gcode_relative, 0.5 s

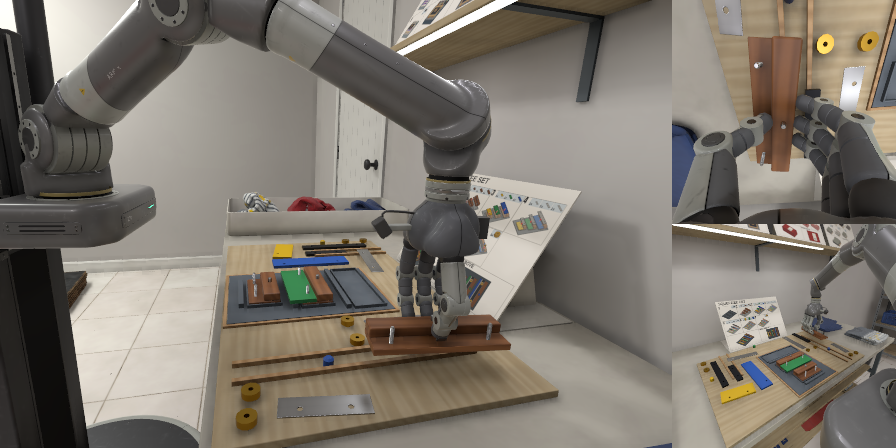R 680 -315 90, 0 0 -100, 3 100 0, 27, tips 0 -28 175, 30 23 178, 0 23 178, -30 23 178. Base. Camera 449 -776 341, 16 96 -23, 99 -16 4

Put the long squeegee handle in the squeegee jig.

G91 G1 X-15.8 Y110.6 Z2.8 A-0.1 B0.2 C-32.6 S11.9
